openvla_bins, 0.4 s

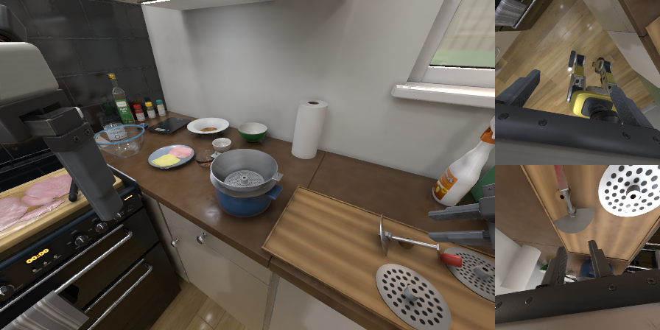R 365 117 345, -29 37 88, -47 75 -47, 34. L -187 37 162, 0 82 57, 100 -3 4, 110. Base. Camera 1354, 0 -82 -57

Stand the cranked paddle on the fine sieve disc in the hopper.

176 161 129 142 121 137 79 128 128 128 128 128 128 255 128 128 128
